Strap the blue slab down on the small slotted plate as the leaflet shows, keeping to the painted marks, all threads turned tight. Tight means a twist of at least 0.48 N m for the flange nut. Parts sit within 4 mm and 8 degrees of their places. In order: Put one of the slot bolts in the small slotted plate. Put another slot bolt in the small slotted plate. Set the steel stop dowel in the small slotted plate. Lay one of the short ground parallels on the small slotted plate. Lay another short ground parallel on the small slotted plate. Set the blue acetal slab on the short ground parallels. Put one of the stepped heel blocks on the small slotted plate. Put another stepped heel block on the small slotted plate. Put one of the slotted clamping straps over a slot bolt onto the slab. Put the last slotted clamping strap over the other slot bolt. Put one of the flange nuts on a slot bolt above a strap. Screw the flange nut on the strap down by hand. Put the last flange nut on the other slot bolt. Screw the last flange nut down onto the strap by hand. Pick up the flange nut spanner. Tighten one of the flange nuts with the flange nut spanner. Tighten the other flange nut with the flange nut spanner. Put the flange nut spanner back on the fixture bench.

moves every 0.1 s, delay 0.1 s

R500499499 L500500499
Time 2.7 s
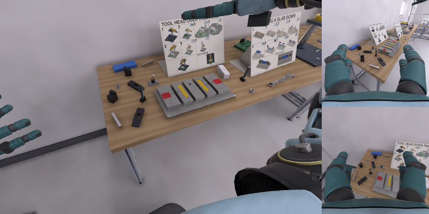C549 R523519346441530575579503561112t519434631i519566631m481566631r481434631e600564303 L416561301556507583583499444112t519566631i519434631m481434631r481566631e408612208 E476549

R500498499 L500498499
R500493499e500494500 L500493499e500494500
R500487498e500488500 L500486499e500487500
R500479498e500480500 L500479499e501479500
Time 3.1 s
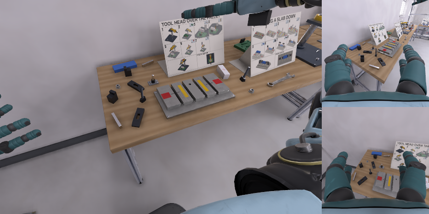C549 R523519346441530575579503561112t519434631i519566631m481566631r481434631e601564303 L416560301556507583583499444112t519566631i519434631m481434631r481566631e408612208 E476549

R500472498e501472499 L500472498e499474501
R500465499e504463498 L500466498e495470503
R500466499e503464498 L500466498e496470502
R500468499e502468499 L500469499e498471501
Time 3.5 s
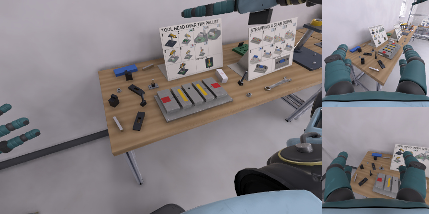C549 R523518346442530575580503561112t519434631i519566631m481566631r481434631e601562302 L416559301556507583583499444112t519566631i519434631m481434631r481566631e407612209 E476549

R500471498e500473500 L500471499e500472500
R500472498e499473500 L500472499e500472500
R500471498e500472500 L500471499e500472500
R500471499e500472500 L500471499e500472500
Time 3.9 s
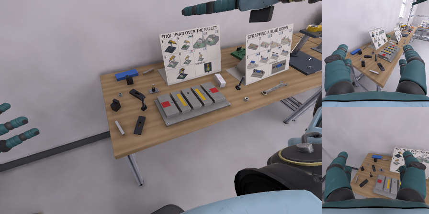C549 R523518346441530575580503561112t519434631i519566631m481566631r481434631e601562302 L416559301556507583583499444112t519566631i519434631m481434631r481566631e407612209 E476549

R500471499e500473500 L500472499e500472500
R500472499e499474500 L500473499e501473500
R500472498e500473500 L500472499e500472500
R500472498e500473500 L501472499e501472500
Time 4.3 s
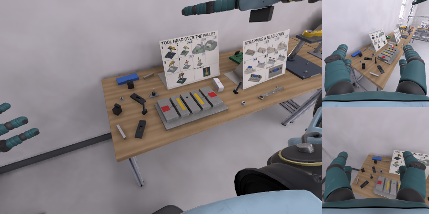C549 R523518346441530575579503561112t519434631i519566631m481566631r481434631e601562302 L416559301556507583583499444112t519566631i519434631m481434631r481566631e407612209 E476549

R500471498e500472500 L501471498e500471500
R500471499e500473500 L500471498e500472500
R500474499e498476501 L500474498e502473499
R500480499e496484502 L500480499e505476497
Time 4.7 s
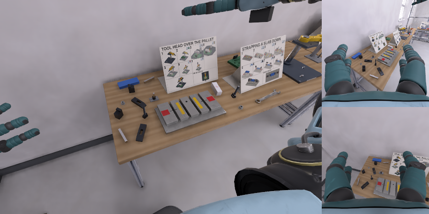C549 R523518346441530575579503561112t519434631i519566631m481566631r481434631e601562302 L416559301556507583583499444112t519566631i519434631m481434631r481566631e407612209 E476549

R500488498 L500488499e505484497
hold
hold
hold
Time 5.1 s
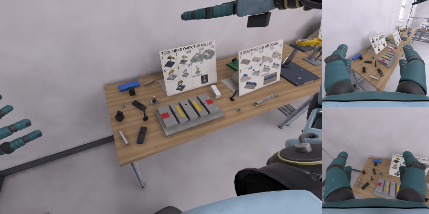C549 R523520346441530575579503561112t519434631i519566631m481566631r481434631e600565303 L416561301556507583583499444112t519566631i519434631m481434631r481566631e409612208 E476549

hold
R499499498500499501500
R495499495499497503500
R487499491496492507500e500503499
R477498484492487513500e500505499
R469496475488481520500e500509497
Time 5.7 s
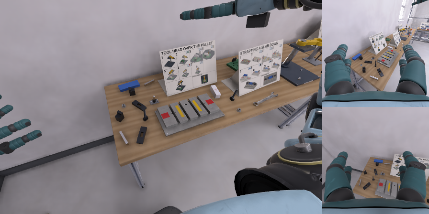C549 R520520344437529572576508564112t519434631i519566631m481566631r481434631e600565303 L416561301556507583583499444112t519566631i519434631m481434631r481566631e409612208 E476549

R464491466483475527500e498513497
R463483457477470534500e497517497
R467473451470466541500e496521496
R477461448462464548500e495525494
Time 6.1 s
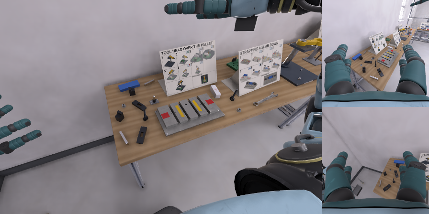C549 R508516334413518547550541576112t519434631i519566631m481566631r481434631e600569302 L416561301556507583583499444112t519566631i519434631m481434631r481566631e408612208 E476549

R493447452454462554500e496528491
R514435463446461560500e495530488
R538428484438460565500e495532485
R563431512430461569500e495533481
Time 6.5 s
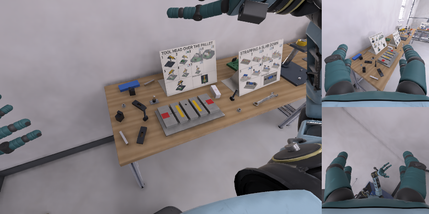C549 R505499318404474510482585550112t519434631i519566631m481566631r481434631e599578298 L416561301556507583583499444112t519566631i519434631m481434631r481566631e409612208 E476549

R584445546423463572500e496534476
R600472579418466575500e496533472
R607510605414469577500e497531469
R606556618410474577500e498529465
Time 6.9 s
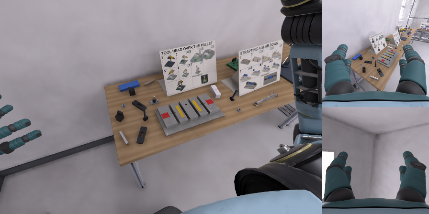C549 R532481332445420525418545464112t519434631i519566631m481566631r481434631e598588290 L416561301556507583583499444112t519566631i519434631m481434631r481566631e409612208 E476549

R595604617408479576500e499526462
R578647599406485574500e500522460
R558677567406492570500e501517458
R533676533413493568500e502510463
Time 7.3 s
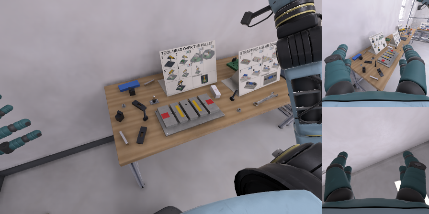C549 R564513370491455589442430459112t519434631i519566631m481566631r481434631e597596277 L416561301556507583583499444112t519566631i519434631m481434631r481566631e408612208 E476549

R510648509428494569500e503504474
R493613497444498571500e504499485
R485586493454504570500e504497492
R483571490458509565500e504497495
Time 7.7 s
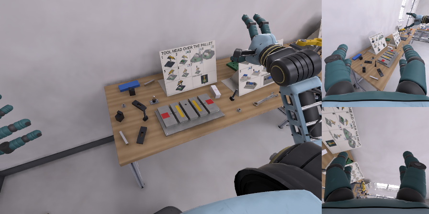C549 R568562376490525596516405527112t519434631i519566631m481566631r481434631e597597269 L416561301556507583583499444112t519566631i519434631m481434631r481566631e408612208 E476549

R484560487461512559500e503497496
R485551484463513551500e503497496
R486542483467513544500e503498496
R488535483471512536500e502498497
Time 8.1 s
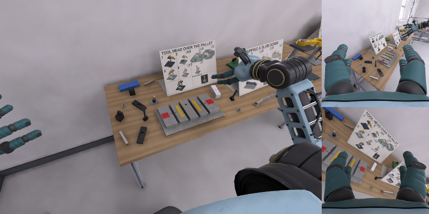C549 R562583371475552581571453552112t519434631i519566631m481566631r481434631e598597267 L416561301556507583583499444112t519566631i519434631m481434631r481566631e408612208 E476549

R490527485475511528500e503498497
R492520488480509521500e501498499
R494513490486506514500e501498499
R497507494492504508500
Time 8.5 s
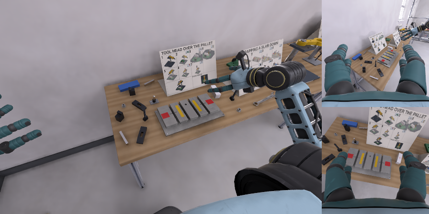C549 R559592367465563570587493549112t519434631i519566631m481566631r481434631e598597266 L416561301556507583583499444112t519566631i519434631m481434631r481566631e408612208 E476549

hold
hold
hold
hold
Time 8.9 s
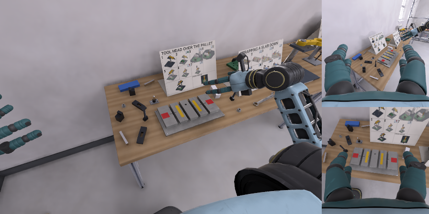C549 R558594366464565567588500547112t519434631i519566631m481566631r481434631e598596266 L416561301556507583583499444112t519566631i519434631m481434631r481566631e408612208 E476549

hold
R500499498
R500498497
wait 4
L500499498500500499500
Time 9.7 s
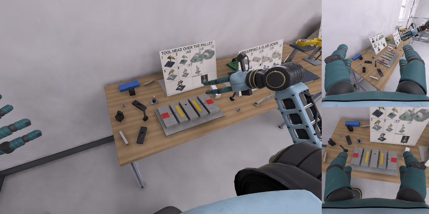C549 R558593366464564567588500547112t519434631i519566631m481566631r481434631e598597266 L416561301556507583583499444112t519566631i519434631m481434631r481566631e408612208 E476549

L501497498500500496500
L502494497499501491500e500500498
L504489495497502483500e499500496
L504484493495504475500e498499494
L504479490493506466500e500499493
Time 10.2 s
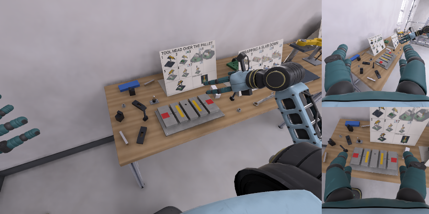C549 R558593366464564567588500548112t519434631i519566631m481566631r481434631e598597266 L417559300557502582581488443112t519566631i519434631m481434631r481566631e408612207 E476549

L503474488491509457500e500499491
L501469485488511449500e501499490
L496464483485515441500e501498488
L491461481482519434500e501498487
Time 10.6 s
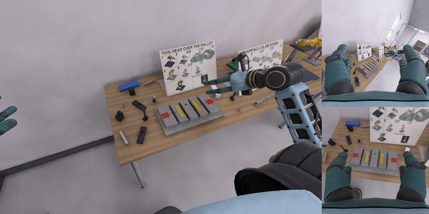C549 R558593366464564567588500548112t519434631i519566631m481566631r481434631e599596266 L417550296561483577560446441112t519566631i519434631m481434631r481566631e408611204 E476549

L483459480480525427500e502497486
L474459479478530421500e502498485
L464460479477536416500e502497484
L454464480476542411500
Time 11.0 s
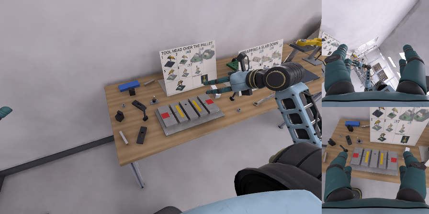C549 R558593366464564567588500548112t519434631i519566631m481566631r481434631e598597266 L412536290555453569483413454112t519566631i519434631m481434631r481566631e408610199 E476549

L445471482477548408500
L437480485479553405500
L430491489482557402500
L423503495486558399500
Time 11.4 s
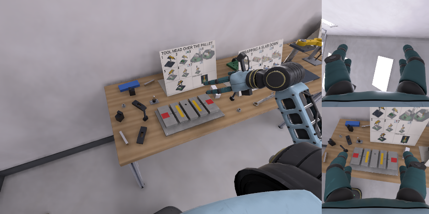C549 R558593366464564567588500548112t519434631i519566631m481566631r481434631e598597266 L393526285526428564405471507112t519566631i519434631m481434631r481566631e408608193 E476549

L415518501490556394500
L412536507493552389500
L418554512496547386500
L432571514498541385500e499493487
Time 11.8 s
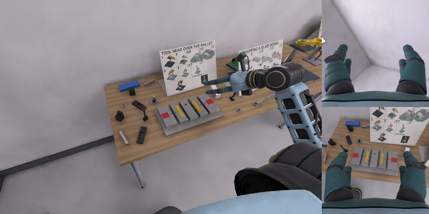C549 R558593366464564567588500548112t519434631i519566631m481566631r481434631e599597266 L365532287481433572457572555112t519566631i519434631m481434631r481566631e406605186 E476549

L451583513498534387500e498492487
L469587509493522397500e496490488
L485582501485511416500e494490491
L497572493477504437500e493491494
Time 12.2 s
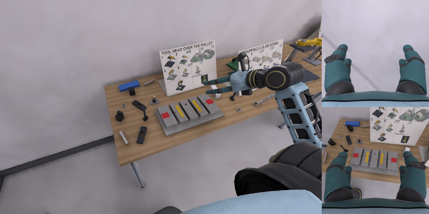C549 R558593366464564567588500548112t519434631i519566631m481566631r481434631e599596266 L348559292456482588569556546112t519566631i519434631m481434631r481566631e405601182 E476549

L505563486474501452500e492492496
L510554482473500461500e491491497
L514546479475499467500e491491497
L516538477477499472500e491491497
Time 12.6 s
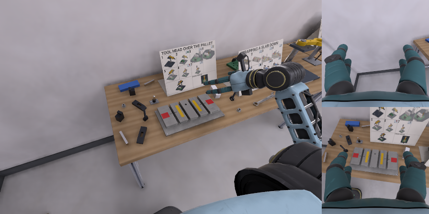C549 R558593366464564567588500548112t519434631i519566631m481566631r481434631e599596266 L350580288461531587592521534112t519566631i519434631m481434631r481566631e403599181 E476549

L516530477480499477500e492492498
L514523479483500482500e493493498
L512517483486500486500e494494499
L508511488490500491500
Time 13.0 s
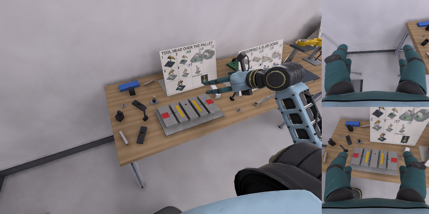C549 R558593366464564567588500548112t519434631i519566631m481566631r481434631e599596266 L355591281472558577595504532112t519566631i519434631m481434631r481566631e401597180 E476549

L505506493
hold
L501500498499500499500
hold
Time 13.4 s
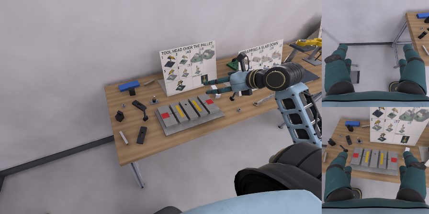C549 R558593366464564567588500547112t519434631i519566631m481566631r481434631e599597266 L357594278476564573595500532112t519566631i519434631m481434631r481566631e401596180 E476549

L500499499
hold
R499501499t500507500i500493500m500493500r500507500
R494504499t500512500i500488500m500488500r500512500
